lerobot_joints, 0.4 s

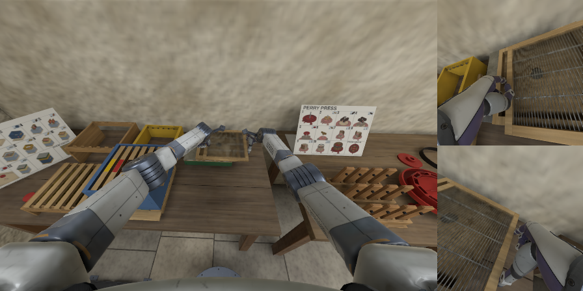R joints 55 7 -27 26 35 -39 9, 776 -179 83, 3 24 -97, 100 -6 1, 72, tips 8 -12 122, 11 106 123, 6 43 74, -10 40 66, -22 39 60. L joints 62 1 -68 34 35 -61 64, 723 71 92, -14 -13 -98, -90 -39 18, 0, tips 33 -78 94, 21 -116 118, 5 -40 64, -10 -38 59, -22 -37 55. Torso joints 791. Base. Head 0 46. Camera 131 0 744, 70 0 -72, 0 -100 0
{"right_j1.pos": 54.9, "right_j2.pos": 6.7, "right_j3.pos": -27.3, "right_j4.pos": 25.9, "right_j5.pos": 35.1, "right_j6.pos": -38.8, "right_j7.pos": 9.0, "right_grip.pos": 75, "right_thumb_x.pos": 8.5, "right_thumb_y.pos": -12.2, "right_thumb_z.pos": 122.1, "right_index_x.pos": 11.1, "right_index_y.pos": 105.6, "right_index_z.pos": 123.1, "right_middle_x.pos": 6.5, "right_middle_y.pos": 43.5, "right_middle_z.pos": 74.2, "right_ring_x.pos": -10.2, "right_ring_y.pos": 40.1, "right_ring_z.pos": 65.7, "right_little_x.pos": -21.7, "right_little_y.pos": 38.7, "right_little_z.pos": 59.8, "left_j1.pos": 62.1, "left_j2.pos": 1.4, "left_j3.pos": -68.1, "left_j4.pos": 34.2, "left_j5.pos": 35.2, "left_j6.pos": -60.8, "left_j7.pos": 63.6, "left_grip.pos": 0, "left_thumb_x.pos": 32.5, "left_thumb_y.pos": -78.4, "left_thumb_z.pos": 94.3, "left_index_x.pos": 21.3, "left_index_y.pos": -116.3, "left_index_z.pos": 118.5, "left_middle_x.pos": 5.2, "left_middle_y.pos": -40.0, "left_middle_z.pos": 63.6, "left_ring_x.pos": -10.1, "left_ring_y.pos": -37.6, "left_ring_z.pos": 58.5, "left_little_x.pos": -22.3, "left_little_y.pos": -37.1, "left_little_z.pos": 54.7, "t1.pos": 791.4, "forward.pos": 0.0, "left.pos": 0.0, "turn_left.pos": 0.0, "pan.pos": 0.1, "tilt.pos": 45.9}

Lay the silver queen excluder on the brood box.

{"right_j1.pos": 54.7, "right_j2.pos": 6.4, "right_j3.pos": -27.3, "right_j4.pos": 27.2, "right_j5.pos": 35.2, "right_j6.pos": -39.4, "right_j7.pos": 9.6, "right_grip.pos": 75, "right_thumb_x.pos": 20.6, "right_thumb_y.pos": -12.1, "right_thumb_z.pos": 123.2, "right_index_x.pos": 17.2, "right_index_y.pos": 105.7, "right_index_z.pos": 124.0, "right_middle_x.pos": 6.5, "right_middle_y.pos": 43.5, "right_middle_z.pos": 74.2, "right_ring_x.pos": -10.2, "right_ring_y.pos": 40.2, "right_ring_z.pos": 65.8, "right_little_x.pos": -21.4, "right_little_y.pos": 38.7, "right_little_z.pos": 59.8, "left_j1.pos": 62.1, "left_j2.pos": 1.5, "left_j3.pos": -67.7, "left_j4.pos": 35.8, "left_j5.pos": 35.8, "left_j6.pos": -60.8, "left_j7.pos": 62.8, "left_grip.pos": 0, "left_thumb_x.pos": 32.5, "left_thumb_y.pos": -78.3, "left_thumb_z.pos": 94.3, "left_index_x.pos": 31.3, "left_index_y.pos": -109.4, "left_index_z.pos": 121.9, "left_middle_x.pos": 5.2, "left_middle_y.pos": -40.1, "left_middle_z.pos": 63.6, "left_ring_x.pos": -10.1, "left_ring_y.pos": -37.6, "left_ring_z.pos": 58.5, "left_little_x.pos": -22.2, "left_little_y.pos": -37.0, "left_little_z.pos": 54.8, "t1.pos": 791.5, "forward.pos": 0.0, "left.pos": 0.0, "turn_left.pos": 0.0, "pan.pos": 0.1, "tilt.pos": 45.9}
